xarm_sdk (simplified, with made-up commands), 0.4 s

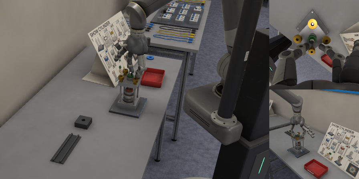R 397 250 174, 0 0 -100, 100 -2 0, 30, tips 0 -28 176, 30 125 157, 0 26 178, -30 125 157. Base. Camera -653 909 824, 72 -46 -51, -51 -86 6
arm.set_servo_cartesian([396.6, 249.5, 174.0, 179.9, 0.1, 88.8])
arm.set_gripper_position(169)
arm.move_thumb(0.0, -27.8, 175.7)
arm.move_index(30.3, 124.5, 156.8)
arm.move_middle(0.0, 25.8, 178.1)
arm.move_ring(-30.3, 124.5, 156.8)
base.move(0.0, 0.0, 0.0)

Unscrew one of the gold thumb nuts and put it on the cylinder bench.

arm.set_servo_cartesian([406.8, 221.5, 173.3, 179.8, 0.1, 88.8])
arm.set_gripper_position(171)
arm.move_thumb(0.0, -27.7, 175.8)
arm.move_index(30.3, 124.6, 156.7)
arm.move_middle(0.0, 25.5, 178.0)
arm.move_ring(-30.3, 124.6, 156.7)
base.move(-0.1, 0.0, 0.0)
